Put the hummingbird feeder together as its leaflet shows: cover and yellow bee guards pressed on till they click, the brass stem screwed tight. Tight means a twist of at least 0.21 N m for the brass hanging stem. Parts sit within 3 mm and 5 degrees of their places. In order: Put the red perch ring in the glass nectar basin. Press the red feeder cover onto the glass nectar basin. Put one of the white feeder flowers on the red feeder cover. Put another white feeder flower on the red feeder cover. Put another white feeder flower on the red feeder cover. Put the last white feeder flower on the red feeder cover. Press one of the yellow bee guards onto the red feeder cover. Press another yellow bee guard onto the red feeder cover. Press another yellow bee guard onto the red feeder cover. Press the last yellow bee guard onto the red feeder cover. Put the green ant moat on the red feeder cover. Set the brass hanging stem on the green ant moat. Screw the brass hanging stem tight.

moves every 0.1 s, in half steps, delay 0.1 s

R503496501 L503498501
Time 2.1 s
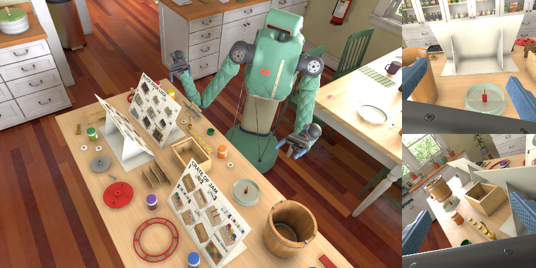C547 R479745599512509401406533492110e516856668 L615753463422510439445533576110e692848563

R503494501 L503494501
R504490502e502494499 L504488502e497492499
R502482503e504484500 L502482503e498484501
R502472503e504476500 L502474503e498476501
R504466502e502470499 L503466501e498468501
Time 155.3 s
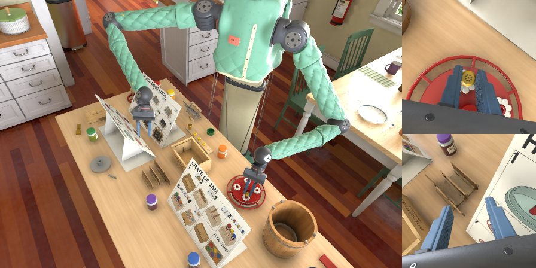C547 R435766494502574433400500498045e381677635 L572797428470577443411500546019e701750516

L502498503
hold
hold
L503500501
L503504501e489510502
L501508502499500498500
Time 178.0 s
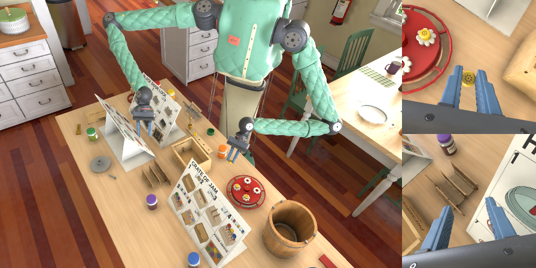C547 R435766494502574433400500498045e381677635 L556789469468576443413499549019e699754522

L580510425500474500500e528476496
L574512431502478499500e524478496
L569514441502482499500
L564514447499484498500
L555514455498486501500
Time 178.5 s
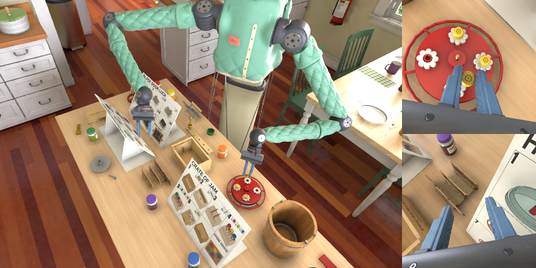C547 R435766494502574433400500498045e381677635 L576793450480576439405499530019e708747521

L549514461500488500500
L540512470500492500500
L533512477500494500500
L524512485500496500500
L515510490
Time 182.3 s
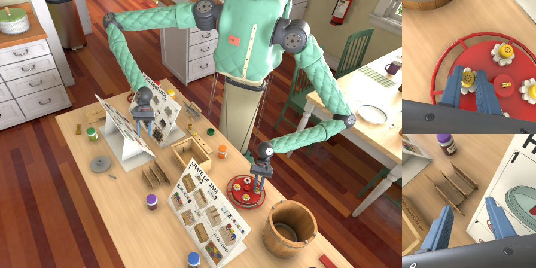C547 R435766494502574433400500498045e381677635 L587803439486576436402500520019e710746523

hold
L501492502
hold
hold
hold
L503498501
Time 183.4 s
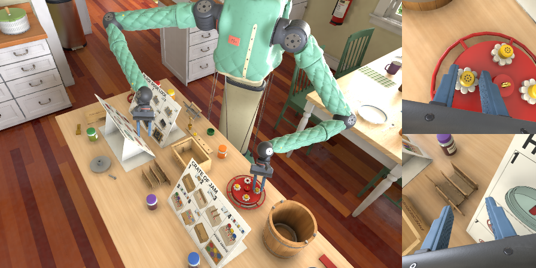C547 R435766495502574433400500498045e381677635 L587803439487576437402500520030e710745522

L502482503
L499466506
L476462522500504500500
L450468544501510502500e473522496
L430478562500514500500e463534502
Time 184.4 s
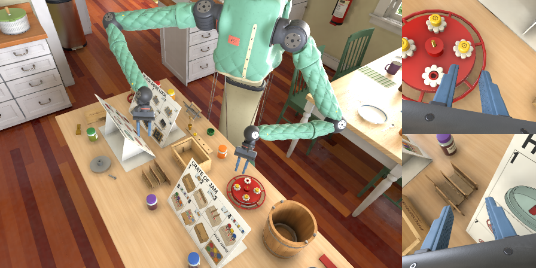C547 R435766495502574433400500498045e381677635 L560793464472575440409500542033e699755523

L423498583497530502500e463530505
L425498584497530502500e463528505
L427498585498532504500e465524501
L428500587498534504500e466520498
L429504589498536504500e463520495
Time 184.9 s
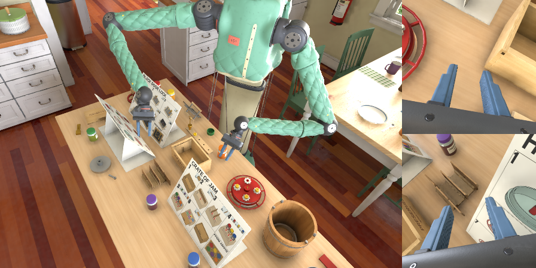C547 R435766495502574433400500498045e381677635 L539793487454573449426500567033e690762524

L431504589498536504503
L433506591498536504500
L435506592499536503504
L436508596499538503500e455516486
L439510594500538500500e454516484
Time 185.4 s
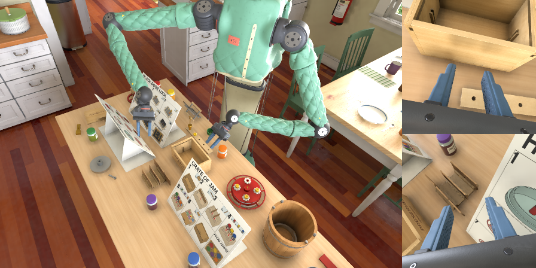C547 R435766494502574433400500498045e381677635 L521795512438570465452500588037e680766522

L445512595502536499500
L453510585502532499500
L461512580502530499500
L467514571502528496500
L472512563501524494500
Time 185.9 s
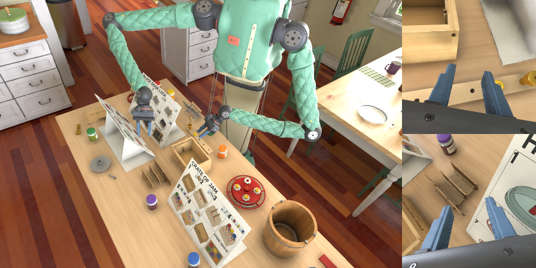C547 R435766494502574433400500498045e381677635 L508799535432572485479501598037e668769518

L476512556501520494500e452502467
L484512546502516496500e456492454
L489512535501512494500e463492462
L493510526501508494500e471498481
L497508518
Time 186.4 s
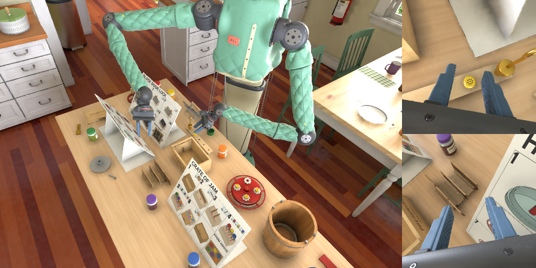C547 R435766494502574433400500498045e381677635 L503803546434575495493501600037e659769511

L501504509502502499500
L502500503500502500500
hold
hold
hold
L502510499
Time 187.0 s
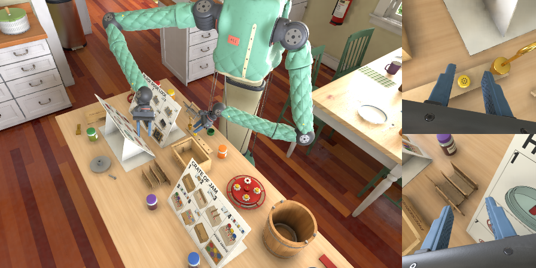C547 R435766494502574433400500498045e381677635 L503804547435575496494500600037e658769511

L501522497
L502528499
L502528499
L503528501
L503520501
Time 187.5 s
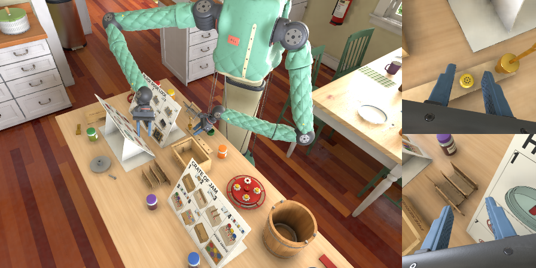C547 R435766495502574433400500498045e381677635 L502811546435575496494500600037e659770512

L504510502
hold
hold
L503498501500500500463
hold
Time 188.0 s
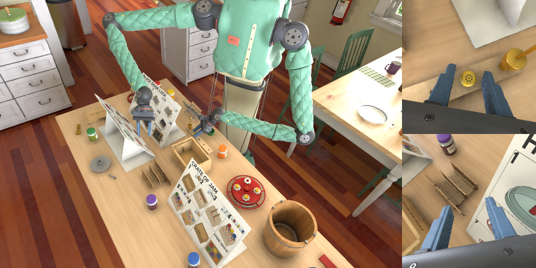C547 R435766494502574433400500498045e381677635 L502813546435576496494500600037e659770512

hold
hold
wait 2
L501480502
L502464496500498500500e496500493
L512456471501490502500e507496496
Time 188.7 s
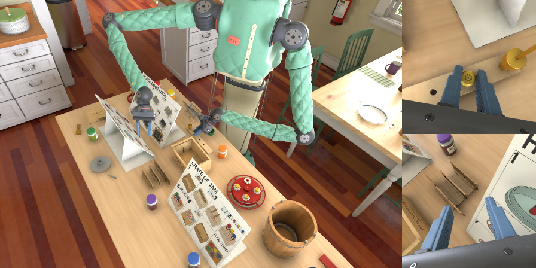C547 R435766494502574433400500498045e381677635 L502810546435575496494500600019e659770512

L524456444501480502500e522492498
L535460421499472503500e534488502
L542468411498466501500e541488505
L550474404498464501500e541486505
L553476404498466501500e543486503
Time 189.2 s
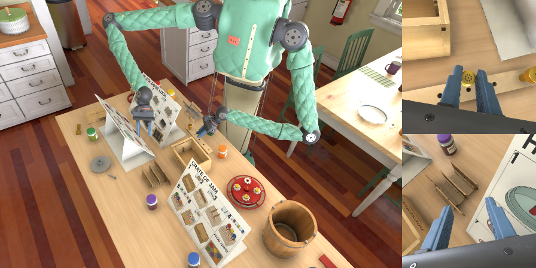C547 R435766494502574433400500498045e381677635 L510801528437575481471500596019e670766513

L555480408498466501500e541486505
L559480407498466501500e540484503
L561484411500466500500e537482502
L566486410499466498500e539480501
L569486411499466498500e539480501
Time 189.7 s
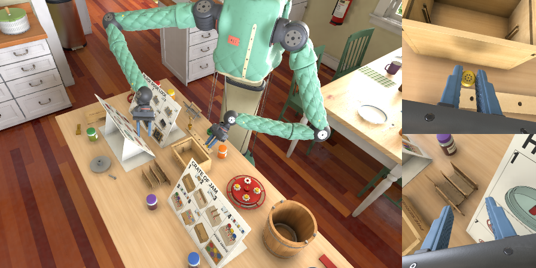C547 R435766494502574433400500498045e381677635 L525796502445575463443499582019e682761514

L572488416500468500500e536480501
L576490418500468500500e539478501
L577492420499468498500e538476499
L577496424499470498500e535476499
L580498425499470498500e536476501
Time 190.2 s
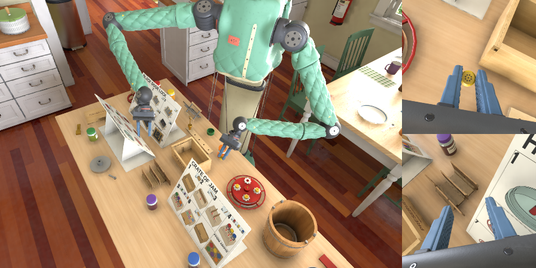C547 R435766494502574433400500498045e381677635 L544794480459575449422500562019e694754514

L580498432500472500500e534476502
L574500441500474500500e530478502
L567502449500478500500e525482503
L563502457500480500500e523482502
L555504464500482500500
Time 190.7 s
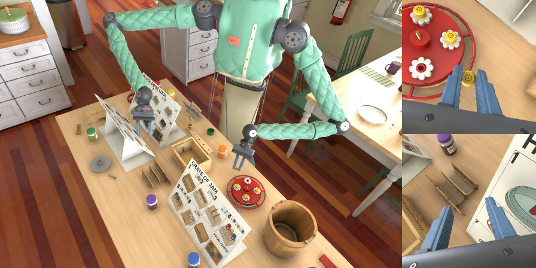C547 R435766494502574433400500498045e381677635 L564795462473576441409500542019e704747516

L550506470499486498500
L541506476499488498500
L534506483500490500500
L526508488500492500500
L517506494
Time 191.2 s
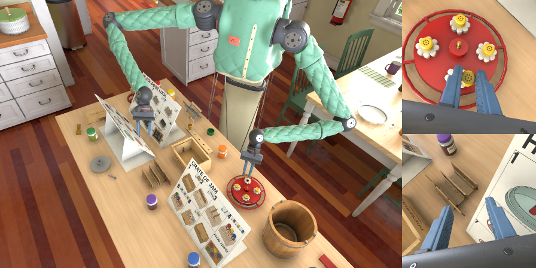C547 R435766494502574433400500498045e381677635 L575797455480576438405500531019e709744517

L509504496500498500500
hold
hold
hold
L504500502
L506504501
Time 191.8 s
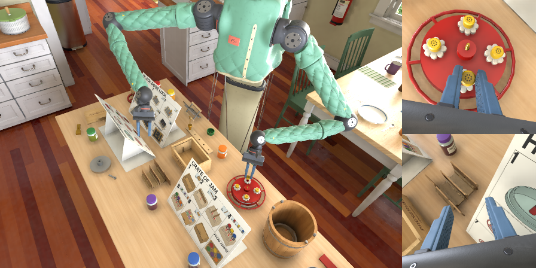C547 R435766494502574433400500498045e381677635 L576798455481576438404501529019e709744517

L506506501
L503508501
L503508501
L503508501
L501508502
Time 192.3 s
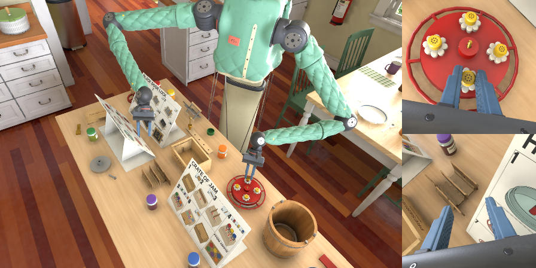C547 R435766494502574433400500498045e381677635 L577801454481576438404501529019e709744518

L501508502
L503508501
L503508501
L501510502
L501508502
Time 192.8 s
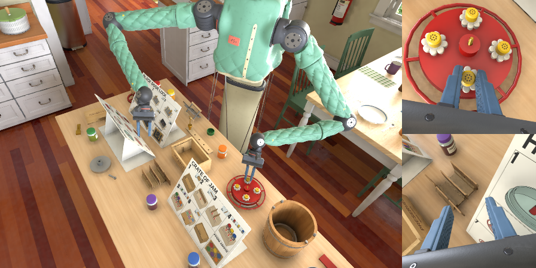C547 R435766494502574433400500498045e381677635 L577803454481576437404501529019e709745518

L503506501
L503498501500500500500
hold
hold
hold
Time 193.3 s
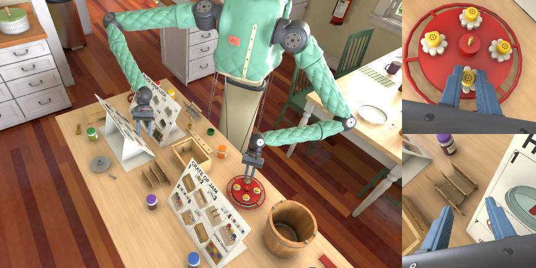C547 R435766494502574433400500498045e381677635 L577803454482576437404501529019e709745518

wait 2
L501504502501500502500
L501508502
L501512502
L503516501
L501516502
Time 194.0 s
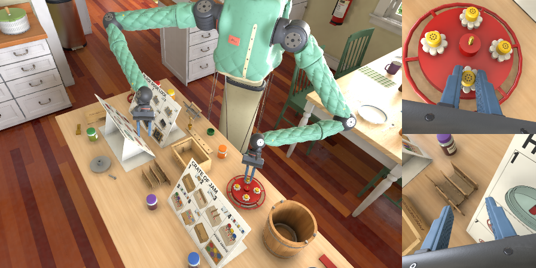C547 R435766495502574433400500498045e381677635 L577803454481575437404500529019e709745518

hold
L501516502
hold
L501508502
L501502502
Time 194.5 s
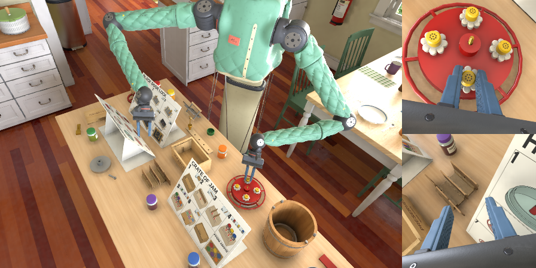C547 R435766494502574433400500498045e381677635 L577803454481575437404500529019e709745518

L501496502
L501492502
hold
hold
hold
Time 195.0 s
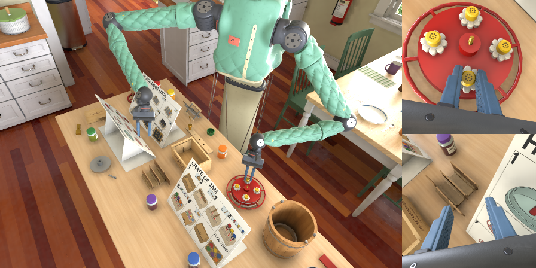C547 R435766494502574433400500498045e381677635 L577803454481576438404500529019e709745518

hold
hold
hold
L503498501498500501511
hold
hold
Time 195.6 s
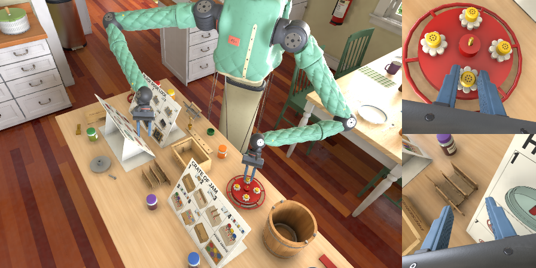C547 R435766495502574433400500498045e381677635 L577803454481576437404500529030e709745518

hold
L503498501
L503482501
L500464507500502500500
L482458531500508500500
L461460561498516501500
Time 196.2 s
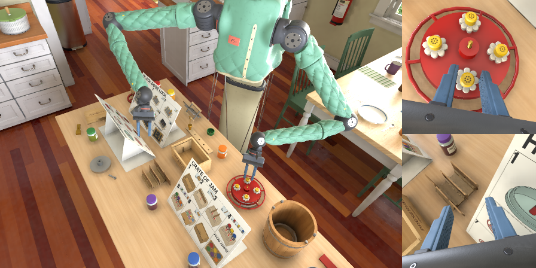C547 R435766494502574433400500498045e381677635 L576798455480576438405500530030e709743517

L448466581496522500500
L441472590492528503504
L438476595488532508500e486522519
L439482594487532509508e489522524
L440484596485534510500e490520521
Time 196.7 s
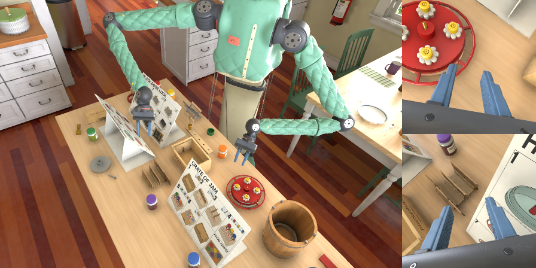C547 R435766495502574433400500498045e381677635 L561790478463570439415500552040e707748521

L444486591486534511505e492516517
L447490591487536513500e495514515
L451494586489536512505e496510512
L453496585490536514500e495508508
L454498584490536514504
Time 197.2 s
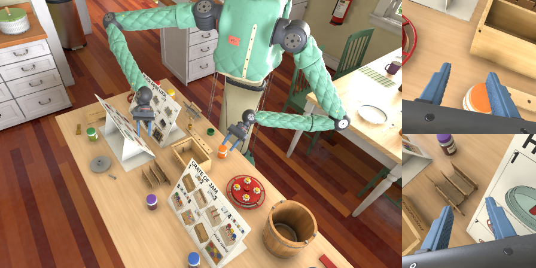C547 R435766494502574433400500498045e381677635 L546788503438558447436501577050e706752526

L459502584493536512500
L462504582495538510505
L463508583497538509500
L467512581499538506505
L473514572501536502500
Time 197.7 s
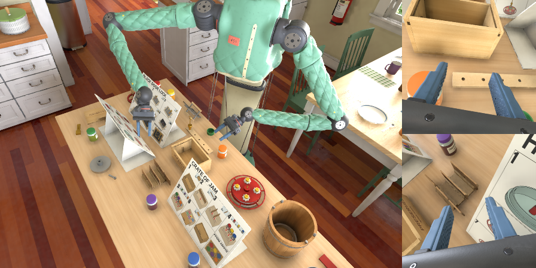C547 R435766494502574433400500498045e381677635 L534789525419549469464501593064e703753523

L477516565501536497504
L481520560501532494500
L486518552502528492500
L492518546502526489500
L494518539502524489500
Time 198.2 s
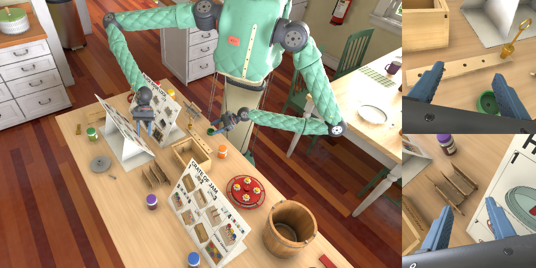C547 R435766494502574433400500498045e381677635 L529794542415553493493501600068e694751509

L497518533501522487500
L500516529500518486503
L499516524500516486500
L500514522499514487500
L502512518499512487500
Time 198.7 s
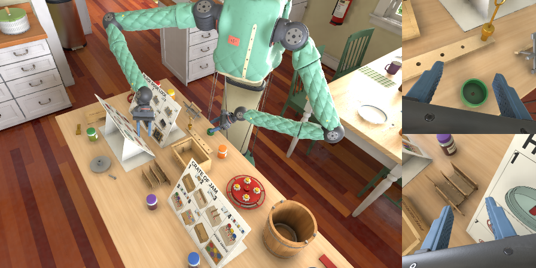C547 R435766494502574433400500498045e381677635 L527799550422562508510501599071e684749497

L503512515499510487500
L503512512500510488500
L504510514500508488500
L504508509498506489500
L504508509499506491500e466490470
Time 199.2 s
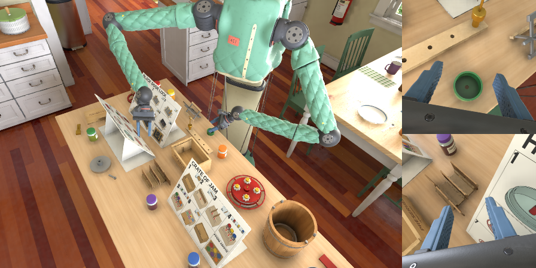C547 R435766494502574433400500498045e381677635 L528803554430571513519501598071e677748490

L503506508497506492500e463484462
L504506507497504492500e466486465
L503506505498504494500
L502506503500502496500
hold
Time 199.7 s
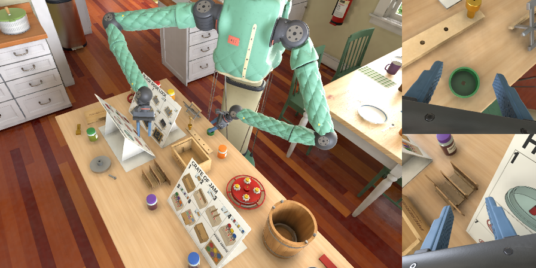C547 R435766494502574433400500498045e381677635 L528805555436575515523501597071e670746484

L504500502
hold
hold
L503510498
L504522495
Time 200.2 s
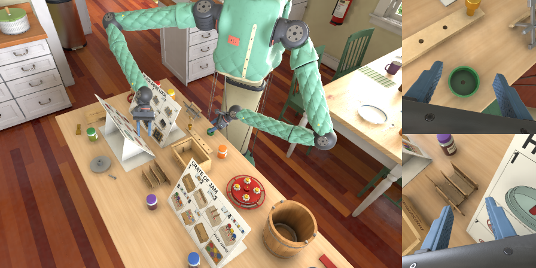C547 R435766495502574433400500498045e381677635 L528806555436576514523501597071e670746484

L505528497502500499500
L503530498
L502526499
L503520501
hold
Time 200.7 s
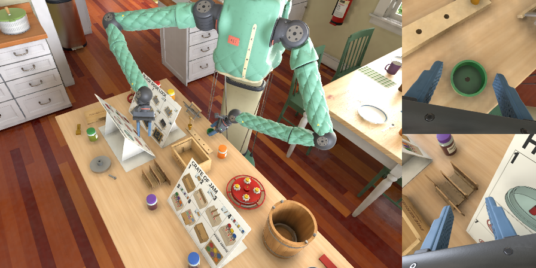C547 R435766494502574433400500498045e381677635 L528814554437576515523500597071e670747485

L501502502
L501498502500500500460
L503498501500500500460
L502498499500500500460
L503498501500500500460
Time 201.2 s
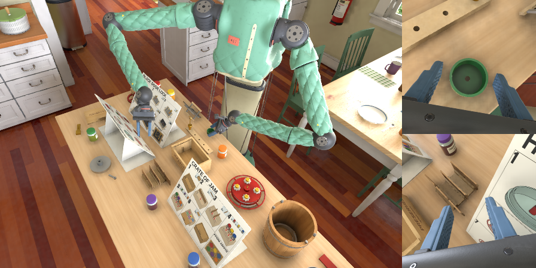C547 R435766494502574433400500498045e381677635 L528815554437576515523500597056e670747485

L503498501498500501460
L503498501498500501490
L501498502500500500490
L501498502500500500490
hold
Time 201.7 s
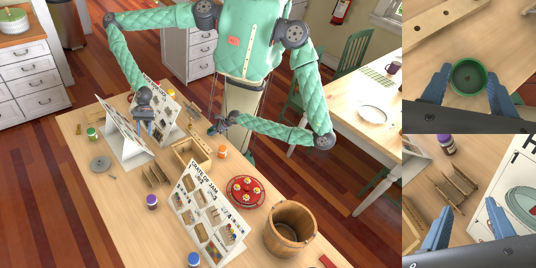C547 R435766495502574433400500498045e381677635 L528815554437576515523500597049e670747486

hold
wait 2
L503480498
L505462490501496502500
L509444470501486502500
L516436447500474504500e546484508
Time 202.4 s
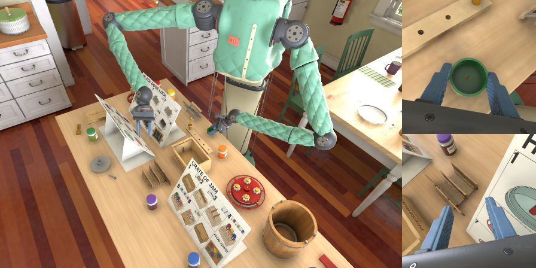C547 R435766494502574433400500498045e381677635 L529809552436576514521500598049e673745485

L523432428500468504500e560480516
L527434413499464506500e562474515
L532440406498462504500
L533452403499462503500
L536458401499462503500
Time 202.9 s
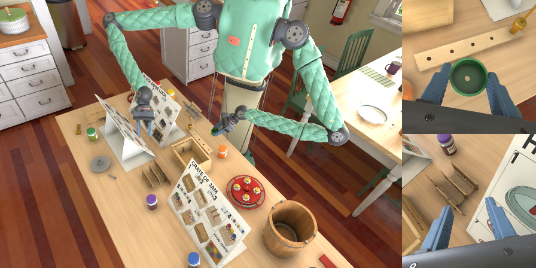C547 R435765495502574433400500498045e381677635 L535793531433574493490500599049e689738488

L539464399498460501500
L543470396500460500500
L543476396500462500500
L547480391499462498500
L547488396499462498500
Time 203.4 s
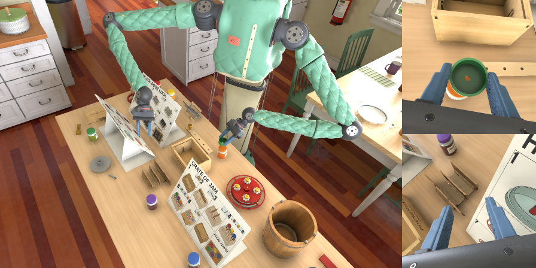C547 R435766494502574433400500498045e381677635 L545785502439574470455499590049e701729489

L550494394499462498500
L548498398500462500500
L548502398502462499500
L551508398501462497500
L548510405499466498500
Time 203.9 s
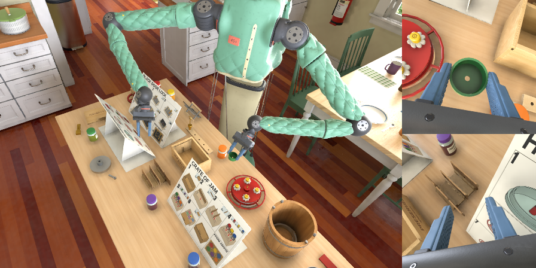C547 R435766494502574433400500498045e381677635 L558785473454575452427499568049e707722490

L546514413500468500500
L541516424502470499500
L538516430502472499500
L533516441501476497500
L528516451499480498500
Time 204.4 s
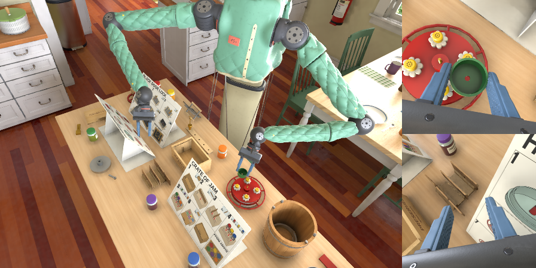C547 R435766494502574433400500498045e381677635 L569789451470576442411500545049e708721490

L523514462500484500500
L520514468500486500500
L515510476500490500500
L510508486500494500500
L507504496
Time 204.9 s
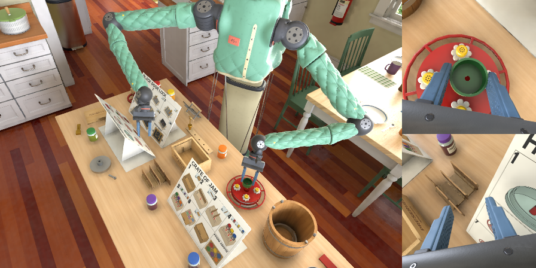C547 R435766494502574433400500498045e381677635 L573793442478576439406500533049e707722490

hold
hold
hold
L503500501
L504504502
L505506504
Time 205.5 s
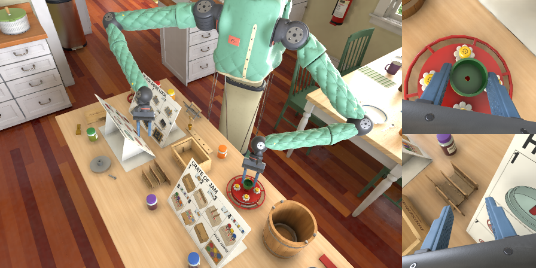C547 R435766494502574433400500498045e381677635 L574795442479576439406500533049e707722490

L504508502
L503508501
L501508502
L501508502
L503508501
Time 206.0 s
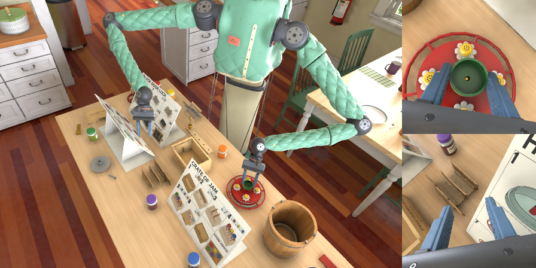C547 R435766494502574433400500498045e381677635 L574797442479576439406500533049e707723491

L504508502
L502508503
L501508502
L503508501
hold
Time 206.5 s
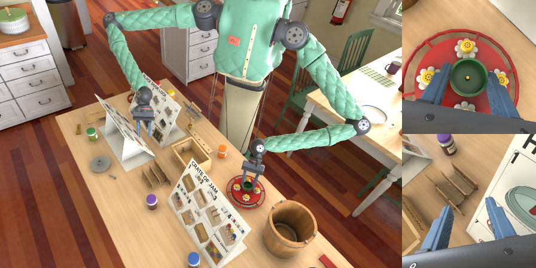C547 R435766494502574433400500498045e381677635 L574800442479576439406500533049e707724491

hold
L501498502
hold
hold
L503498501500500500510
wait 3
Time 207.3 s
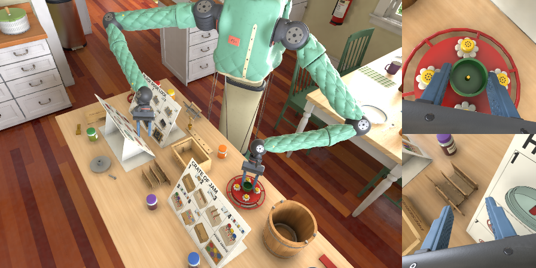C547 R435766494502574433400500498045e381677635 L574800442479576439406500533059e706725491

hold
hold
L501488502
L501472502
L503454498500506500500
L507438493500518500500
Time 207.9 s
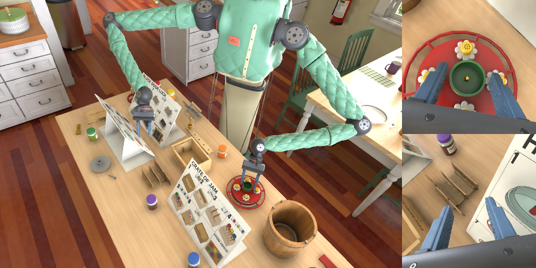C547 R435766494502574433400500498045e381677635 L574795442478576439406500534059e708722490

L512424490502528499500
L515414493507534496500
L513404499513534494500
L508396505518530491500
L502398518522522486500
